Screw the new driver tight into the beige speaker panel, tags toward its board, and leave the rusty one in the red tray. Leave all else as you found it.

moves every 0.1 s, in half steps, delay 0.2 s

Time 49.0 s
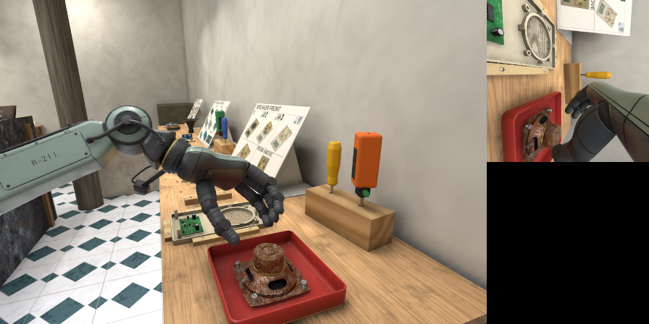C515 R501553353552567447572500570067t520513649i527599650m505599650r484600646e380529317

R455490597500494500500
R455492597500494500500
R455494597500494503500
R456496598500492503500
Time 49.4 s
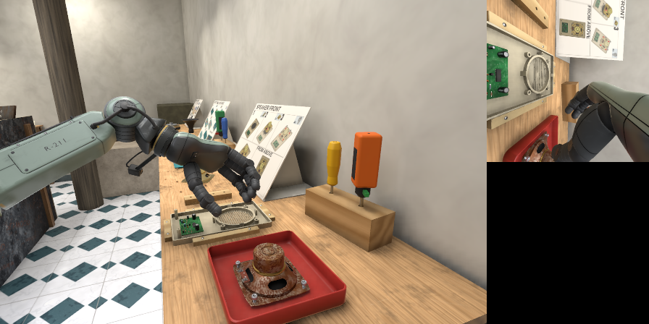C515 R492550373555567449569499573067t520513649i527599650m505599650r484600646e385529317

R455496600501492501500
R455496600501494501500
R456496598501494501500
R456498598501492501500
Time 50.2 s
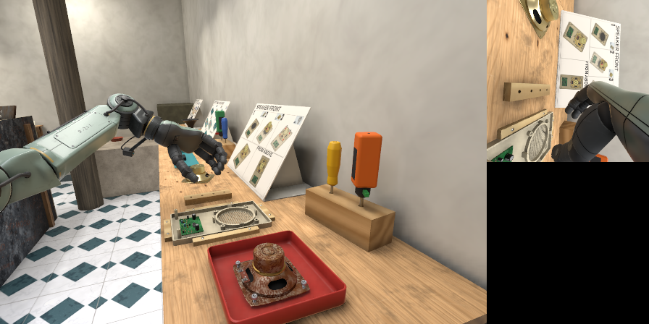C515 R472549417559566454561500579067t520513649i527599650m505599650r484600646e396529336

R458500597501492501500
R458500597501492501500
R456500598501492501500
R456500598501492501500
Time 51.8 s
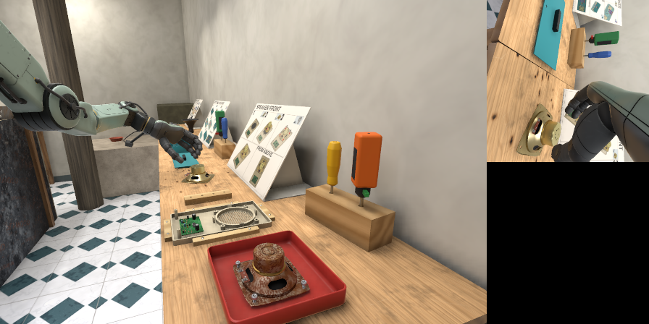C515 R444555486565567465547500588067t520513649i527599650m505599650r484600646e393502393

hold
hold
R506508497
R510516495
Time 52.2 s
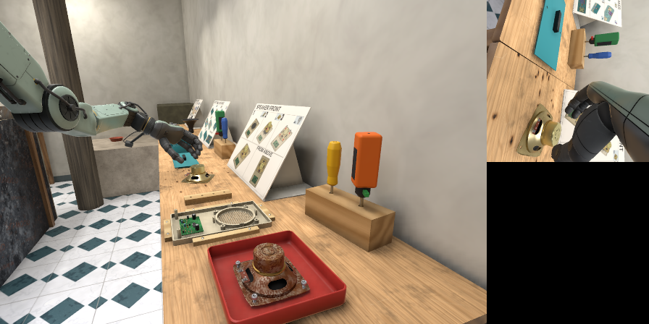C515 R445555486566567465546500589067t520513649i527599650m505599650r484600646e393503392

R515524492
R519528491
R522532488
R522528488501500499500
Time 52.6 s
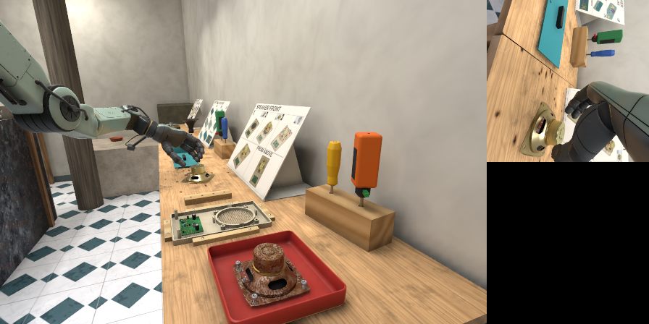C515 R447559485566567465546500589067t520513649i527599650m505599650r484600646e394503392

R519522488
R514516491
R508508497
hold
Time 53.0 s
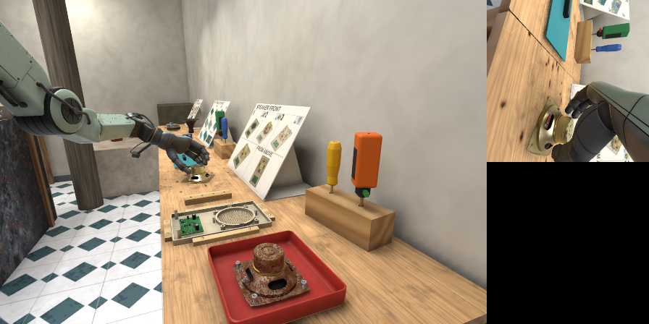C515 R451564482566567466546500589067t520513649i527599650m505599650r484600646e396504390

R500500500
Rt500502500i500499500m500498500r500498500
Rt500505500i500496500m500494500r500495500
Ri500495500
Rt500505500i501495500m500494499r500495500
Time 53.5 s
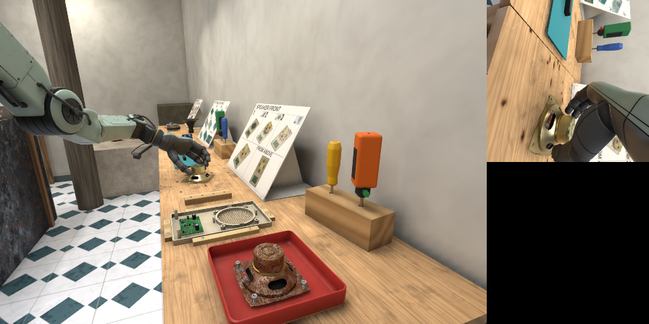C515 R452565482566567466546500589066t520514649i527599650m505598650r484599646e396505390

Rt500504500i501495500m500494499r500495500
Rt500504500i500495500m500494500r500495500
Rt500504500i500494500m500495500r500495500
Rt500504500i500494500m500501500r500495500
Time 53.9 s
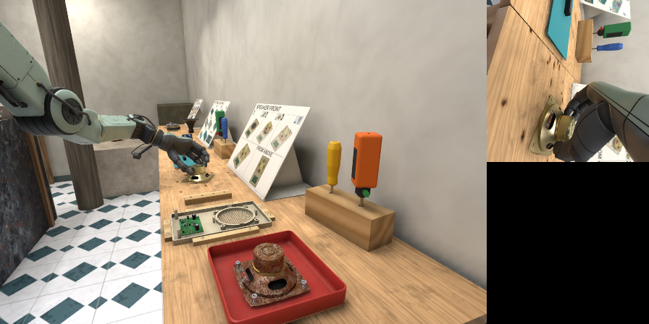C515 R452565482566567466546500589053t520519649i528592650m506590650r484592646e396505390

Rt500504500i500494500r500495500
Rt501514498i500492499m500495499r500494500
Rt502529493i499484496m500489498
Rt503541487i499476493m500486496
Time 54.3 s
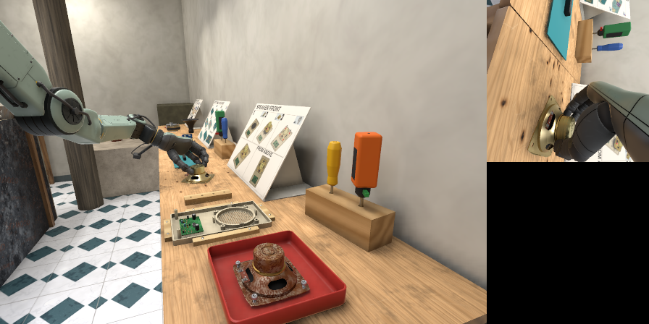C515 R452565482566567466546500589048t520522649i527588651m505590650r484586646e396505390

hold
Rt504541487i500474493m500485496r500498500
hold
Rr500498500
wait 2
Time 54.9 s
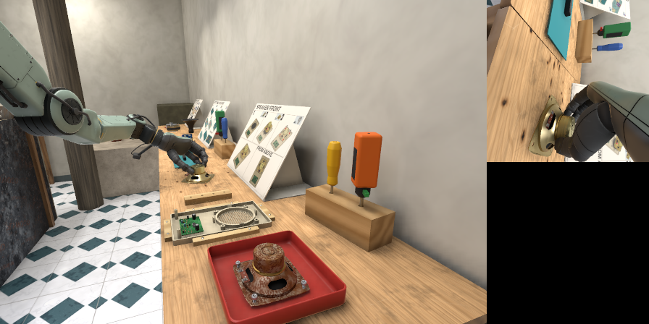C515 R452565482566567466546500589044t520525649i527587650m505588650r484581646e396505390

R501494499
R501486499
R500470500
R501458496
R509454478500496500500
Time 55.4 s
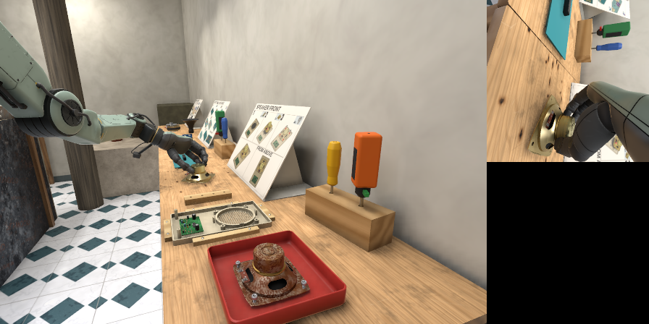C515 R452562482566567466546500589044t520525649i528587650m505588650r484580646e396506389

R518460460500494500500
R524466447500492500500
R528474436499490499500
R532480426499488499500
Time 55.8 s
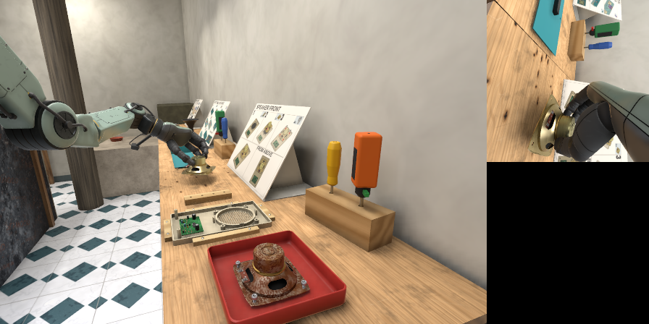C515 R455555476567567468543500590044t520525649i528587650m505588650r484580646e397511382

R536484416499486499500
R541486405500486497500
R545488397501486499500
R546490396500484500500t502540486m501485495
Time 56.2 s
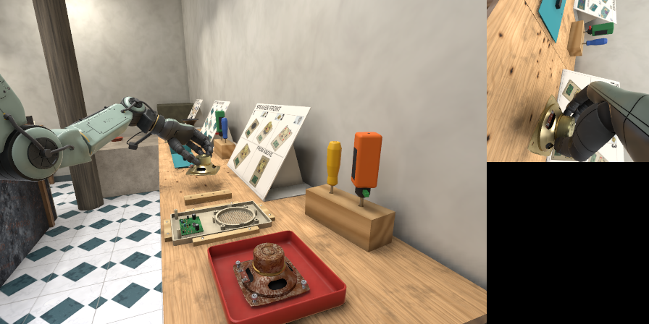C515 R463551460570567476533500594044t520525649i528587650m505588650r484580646e399521363

R546494399499484499500
R546496399499484499500
R545498397499484499500
R545500397499484499500
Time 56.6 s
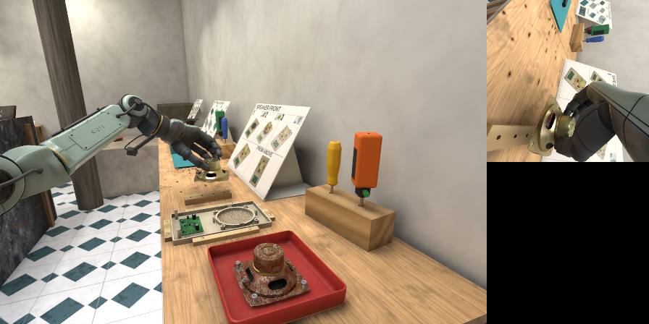C515 R473549437573567485520499598043t520525649i528587650m505588650r484580646e398528340

R544504402499486499500
R541506408499486499500
R539514413499486499500
R537526418501488499500
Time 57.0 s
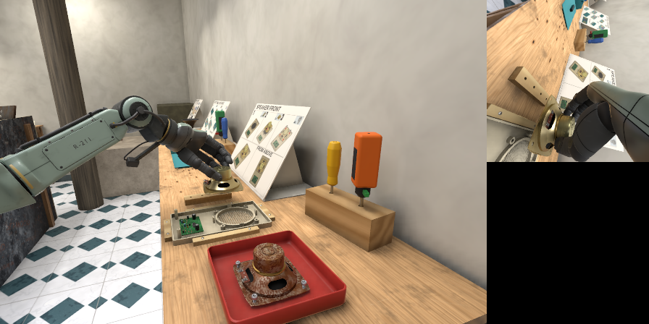C515 R484550413574567496506499600043t520525648i528587650m505588650r484580646e390530321

R531532433500490500500
R517532461499494499500
R508524485
R500512497
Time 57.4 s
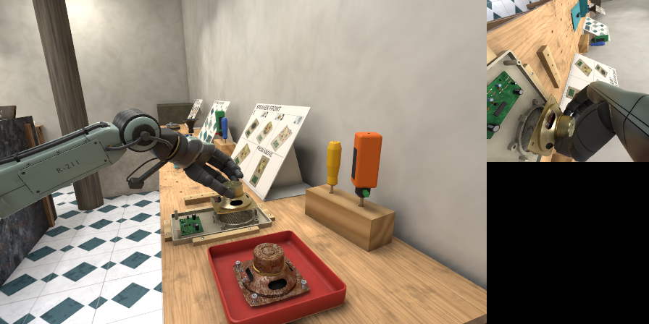C515 R490556399574567503498499600043t520525648i528587650m505588650r484580646e383529317

hold
hold
hold
R499504499500498500500
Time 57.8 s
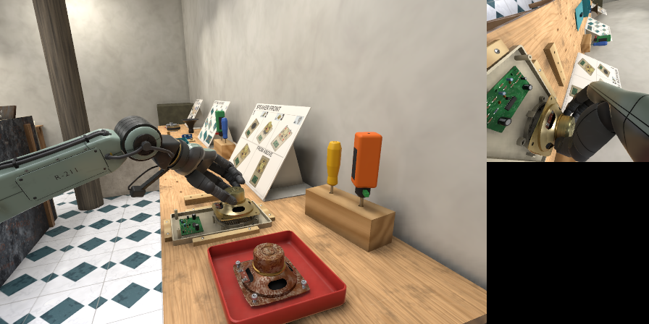C515 R491558399574567502498499600043t520525648i528587650m505588650r484580646e383529317

R499510499
R499512499
R500510500
R500508500
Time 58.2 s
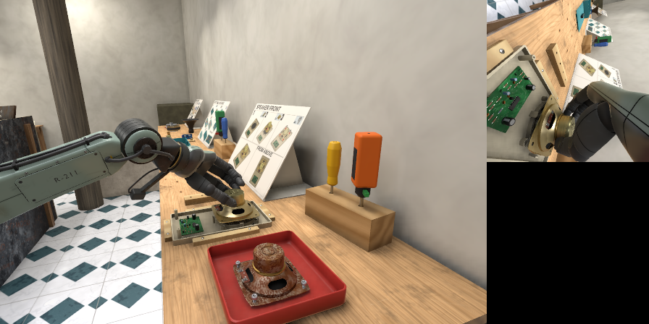C515 R490560399574567503497499600043t520525648i528587650m505588650r484580646e383529317

R499506499
hold
hold
hold
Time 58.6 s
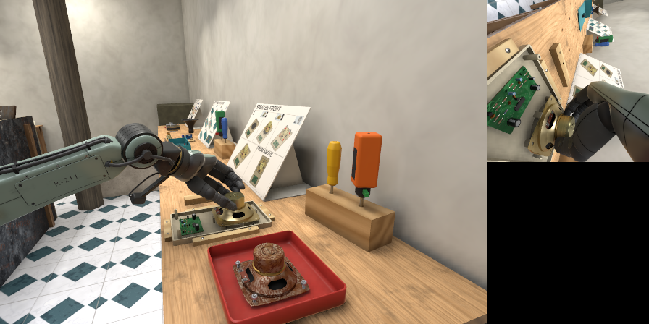C515 R490562398574567503497499600043t520525648i528587650m505588650r484580646e382529317

hold
R500500500
hold
R500500500
hold
hold
hold
R501500501
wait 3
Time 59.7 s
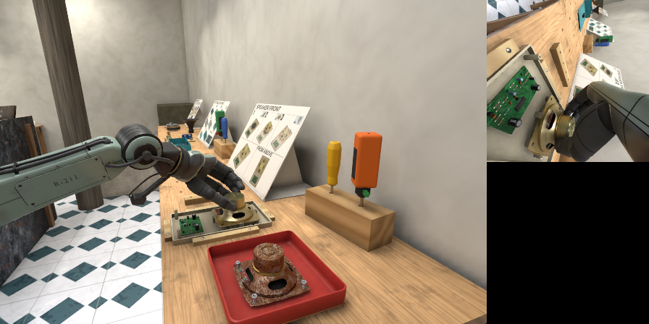C515 R491562399574567503497499600044t520525648i528587650m505588650r484580646e383529317

Rt500521495i499487497m500492498
Rt501500500i500499500m500499500
Rt500499500i500501500m500501500r500501500
hold
Rt500501500i500501500m500501500r500502500
Rt500500499i500501500m500501500r500502500
Rt500496500i500505500m500505500r500506500
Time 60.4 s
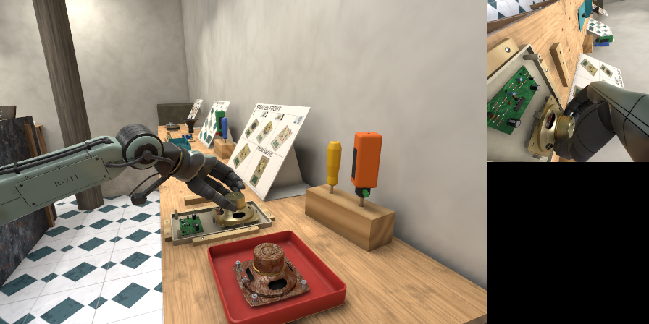C515 R491562399574567503497499600048t520522649i528589650m505590650r484581646e383529317

Rt500492500i500508500m500508500r500512500
Rt499491500i500510499m500509499r500514500
Ri500505499r500512500
Rt500498500m500502500
Rm500499500
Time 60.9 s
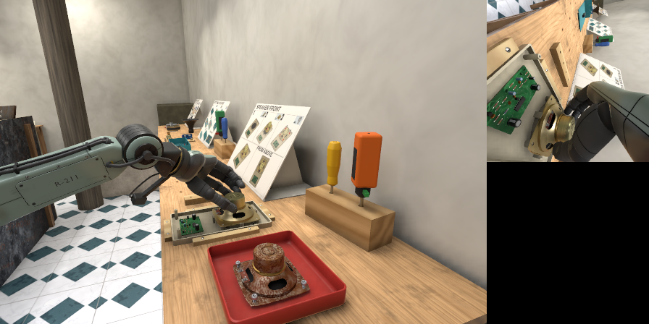C515 R491562399574567503497499600063t520515648i528597650m505598650r484593646e383529317

hold
hold
R496494499
R490484499
R482470499
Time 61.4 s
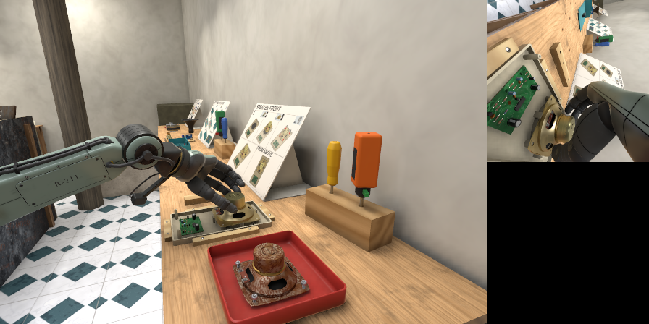C515 R491562399574567503497499600066t520513648i528599650m505599650r484599646e383529317

R476462500
R479468500
R486480498
hold
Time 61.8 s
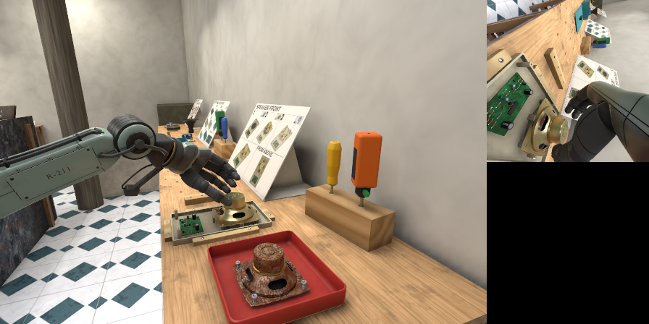C515 R486555399575567503497499600066t520513648i528599650m505599650r484600646e381529315

hold
hold
R500498500
hold
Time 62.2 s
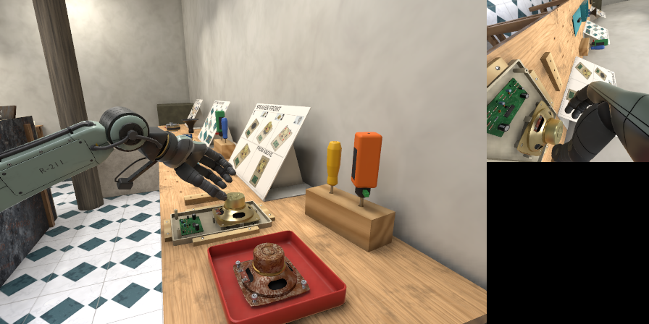C515 R485554398574567503497499600066t520513648i528599650m505599650r484600646e380529315

Rt500497501i499504501m500494498r500498499
Rt499489502i496512502m500478487r500482494
Rt500481500i494519500m501462467r501462476
Rt500479498i494517499m502463454r502454450
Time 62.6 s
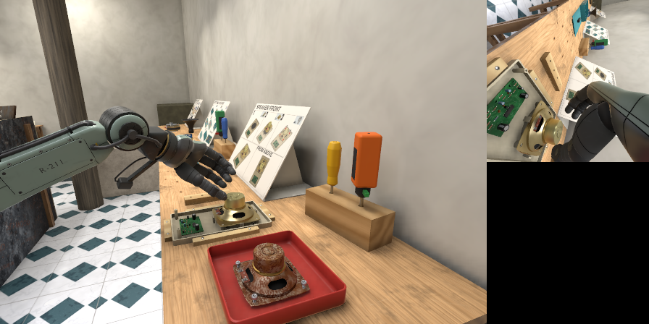C515 R485553398574567503497499600068t520511649i527602650m505595648r484598645e380529315

Rt500485497i495513497m501478456r502469447
Ri497507498m501492475
Rm501498490r501498487
Rm501500497r501500493
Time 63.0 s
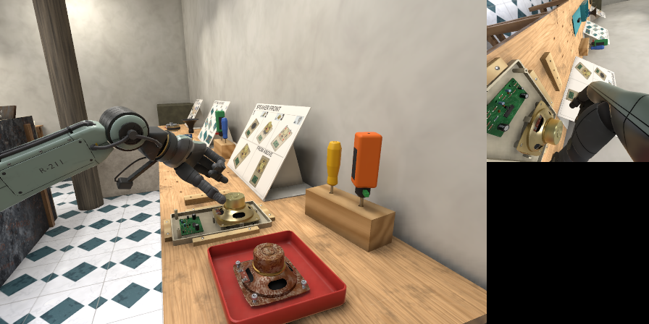C515 R485553398574567503497499600081t519488647i520624649m507553593r486548587e380529315

Rr500501495
R500492500e500492500
R500478500e500478500
R500468500e500468500
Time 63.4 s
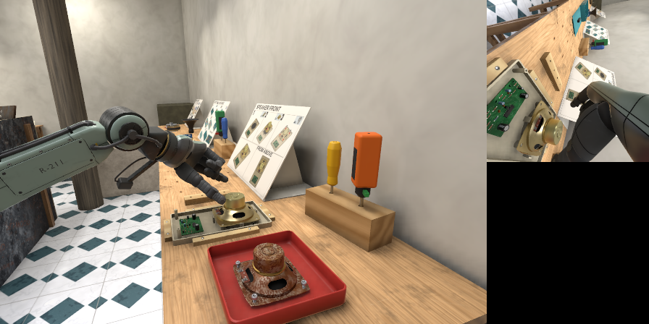C515 R485553398574567503497499600082t519487647i520625648m508553590r486548580e380528315

R500470500e500468500
R500480500e500478500
hold
hold
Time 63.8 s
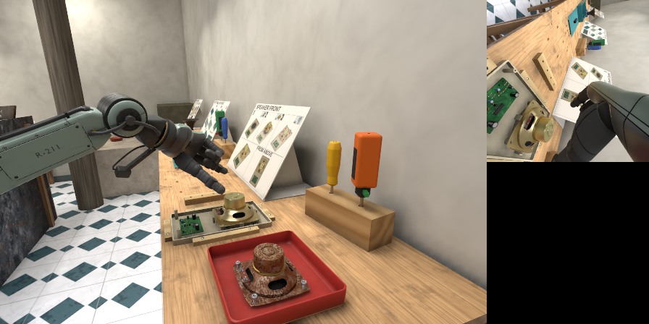C515 R485547398574567503497499600082t519487647i520625648m508553590r486548580e380523315

hold
hold
R503494494t500504501
R506492484502504504500t500510501i500496501
R514500464503508511500t500513502i500493502
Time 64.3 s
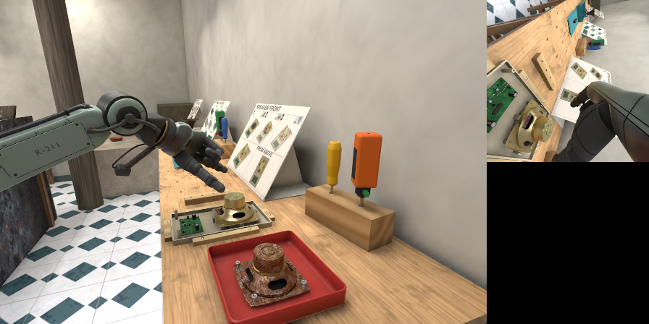C515 R485547398574567503497499600082t519487647i520625648m508553590r486548580e380522315

R520512442504512517500t500513501i500491501
R523522424505514518500t500511500i500490500
R526526412507514520500t500510500i500490500
R527528408507516520500t500509496i500490500
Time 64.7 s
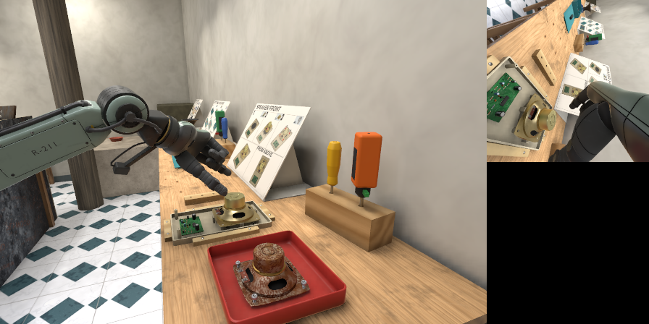C515 R488547390569572500503497600066t519500649i520618650m508553590r486548580e379522316

R527530405505516518500t501510489i500490498
R526532407505518515500t502510484i500489492
R524536408505520513500i501490487
R520540421505518510500t501506490i502491484
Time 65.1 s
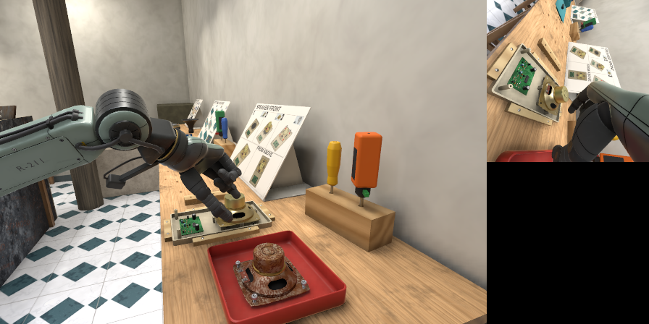C515 R493554370558581498514492599045t520514645i520604650m508553590r486548580e377522320

R515542436503516506500t501507495i502491488
R510538460500512503500t501510497i502491494
R503528481499508501500t500510499i501490499
R503514494t500506500i501490500
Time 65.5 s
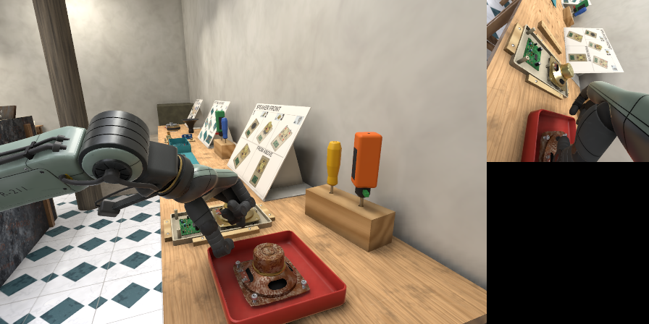C515 R497562353551586495527489596028t522524630i522590632m508553590r486548580e378522323

Rt500503500i501489500
R500500500t501503500i501495500
Rt500506500i501495500
Rt500500499i500499500m500500499
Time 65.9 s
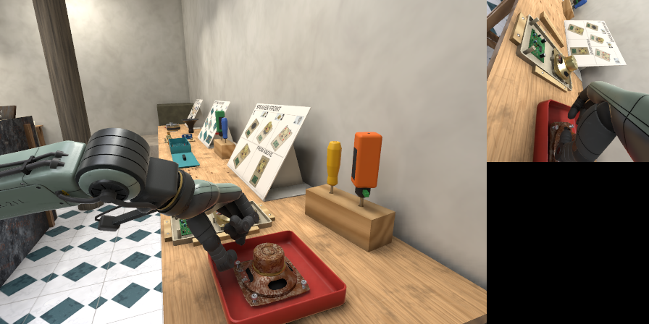C515 R498566350551586493531489595013t522533629i523577631m508553590r486548580e378522323

Rt500503498i501492497m500500497r500500498
Rt500498500i500499500m499500500r501500500
Rt500503500r500500501
Rt500503501r500500501
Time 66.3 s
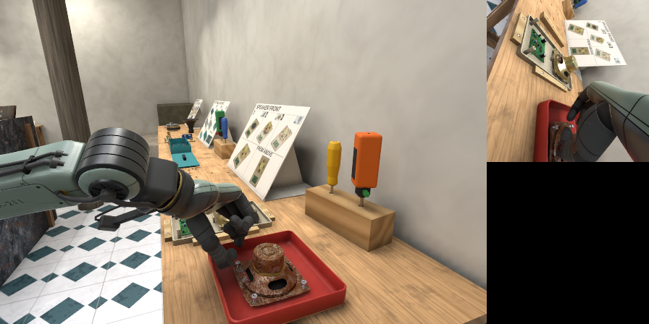C515 R498566350551586493531490595005t522537628i524570629m508553588r486549579e378522323

Rt500504500
R500506500t501506497i501494497m500500498r500500498
R501514499t500501500i500501500m501500500r500499500
R501520499r500500501
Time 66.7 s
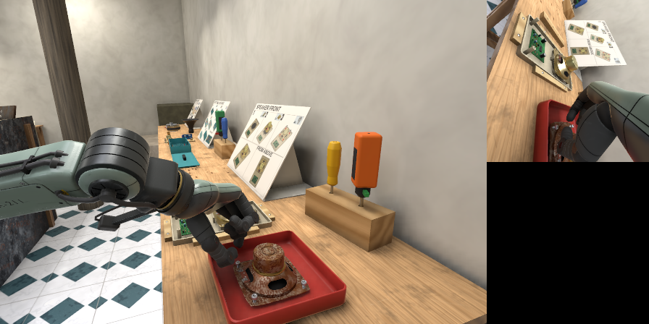C515 R498566350551586493531490595003t522540629i524572631m507553590r487549580e378522323

R501520499m500500501r500500501
R501518499
R500512500
R499508499
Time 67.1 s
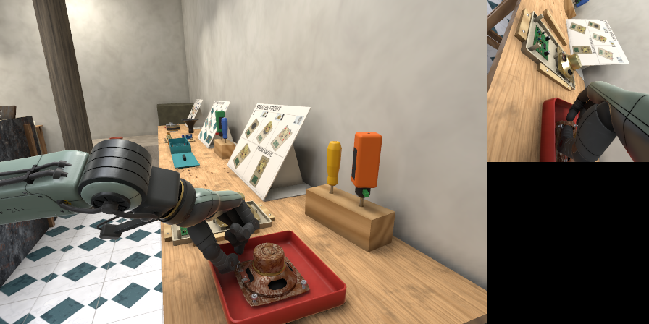C515 R498570350551586493531490595003t523540629i524572630m508553590r487548580e378522323

hold
R500500500
Rt500501500
Rt500505500i500496500
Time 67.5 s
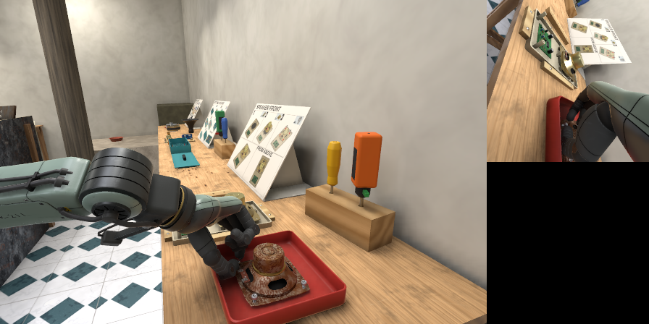C515 R498572350551586493531490595003t523540629i524573631m508553590r487548580e378522323

R500500500t499506500i500495500
Ri500495500
Rt500503500i501495500
Rt501503500i501495500
Rt500499499i500499499
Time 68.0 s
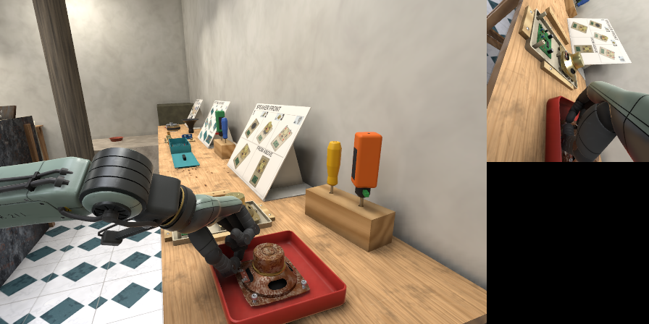C515 R498572350551586493531490595000t522546629i524568631m508552590r487548580e378522323

Rt500502498i500498498m500500498r500500498
Rt501505496i501496496m500500496r500500496
hold
Rt501506497i501495498m500500496r500500496
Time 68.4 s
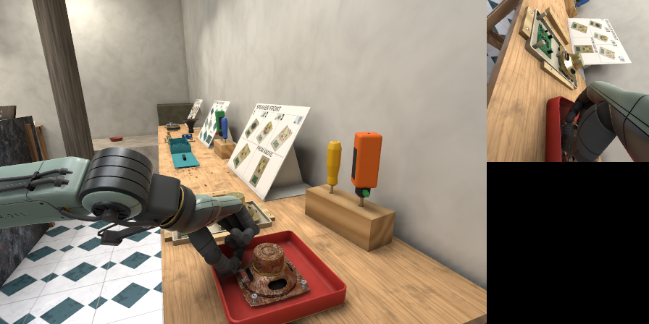C515 R498572350551586493531490595000t522545629i525567630m508553588r487548578e378522323

Rm500500496r500500497
Rm500500496r500500497
Rm500500496r500501497
R500496500
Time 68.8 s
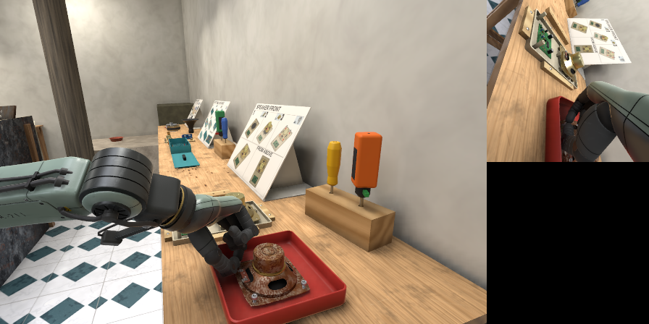C515 R498572350551586493531490595000t522545628i525567631m508553583r487548574e378522323

R500490500m500500496r500501497
R500480500
R499468501m500501497r500501497
R499460516501500501500
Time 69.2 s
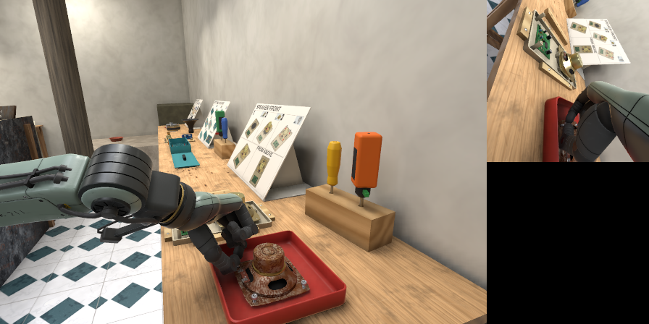C515 R498570350551586493531490595000t522545628i525567631m508553578r487550570e378522323

R496460537502500504500
R491460560502500504500m500501499r500502499
R484460580503498506500
R474462590502498504500
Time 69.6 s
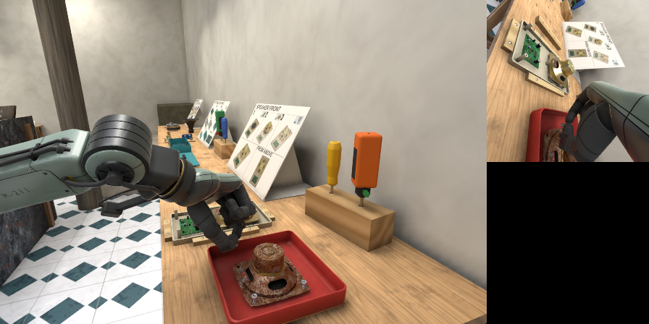C515 R497561357549587494531490595000t522545628i525567631m508554576r487551568e379522322

R466468594501500501500
R460480591
R457492585501502499500
R460506585501502496500
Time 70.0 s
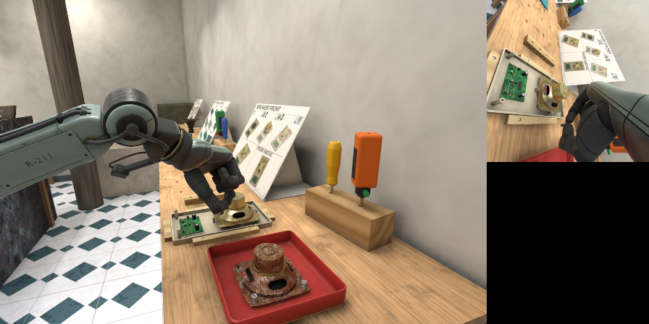C515 R489554378547588494531490594000t522545628i525567631m508555576r486552567e380522318

R464524589500500494500
R473540586
R484552577501498499500
R493550558501498499500
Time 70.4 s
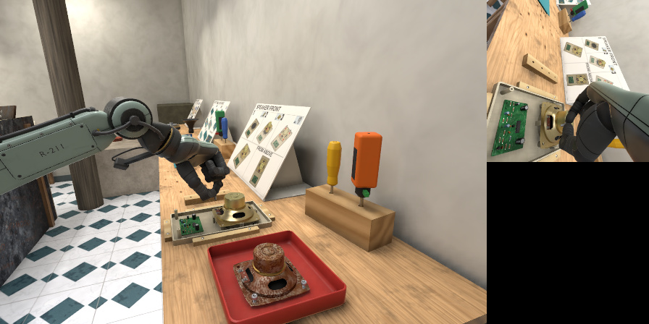C515 R482557394550586492532490594000t522545628i525567631m508554576r486552567e381522316

R497540533
R501526514
R500512503
hold
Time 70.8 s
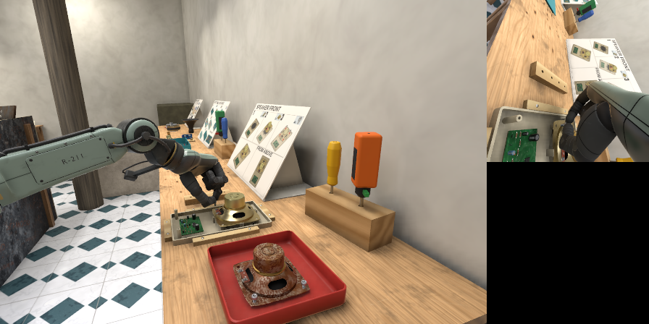C515 R481567405550586492532490594000t522546628i525567631m508554576r486552567e386523318

hold
hold
R500506500
R500512497
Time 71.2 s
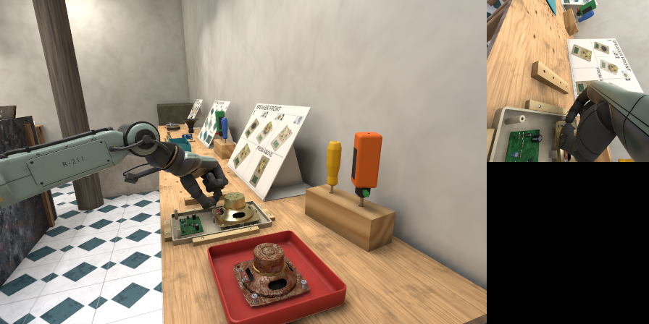C515 R481568405550586493532489594000t522546628i525567631m508554576r486552567e386523318

R500512497
R500508500
R500504500
hold
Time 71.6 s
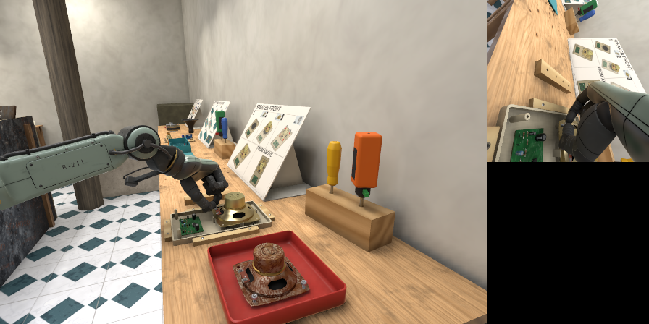C515 R481570405550586493532489594000t522546628i525567631m508554576r486552567e386523318

hold
R500500500t500503499i500497499
Rt500501500i500499500
Rt500499500i500501500
hold
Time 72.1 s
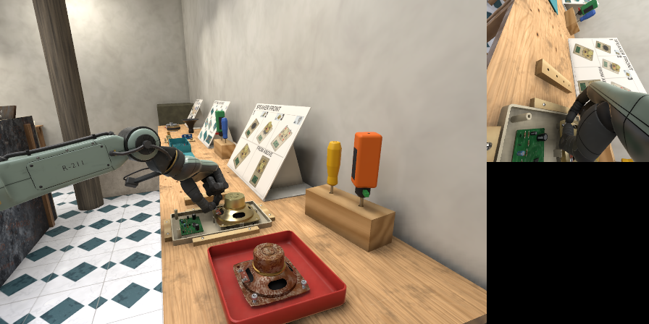C515 R481570405550586493532489594000t522545629i525567631m508554576r486552567e386523318

Rt500498500i500502500
Rt500498500i500503500m500500501r500499501
Rt500496500i499505500m500499506r500498505
Rm500498509r500497508
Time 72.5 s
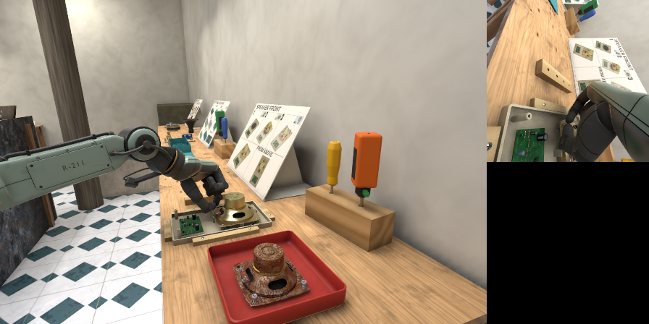C515 R481570405550586493532489594000t522544629i525568631m508554576r486552567e386523318

Rm500498509r500497508
Rm500498505r500499506
Rm500499504r500500504
Rm500500503
